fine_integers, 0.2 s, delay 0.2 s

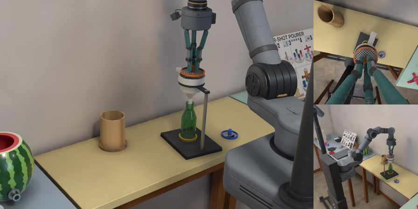R 618 -150 291, 0 0 -100, 82 -57 -1, 12. Base. Camera -461 853 813, 71 -56 -41, -61 -79 3
61832,-14970,29143,-27821,-14475,9,1238,0,0,0

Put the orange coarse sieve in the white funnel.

61889,-14879,28993,-27845,-14523,1,675,2,5,0
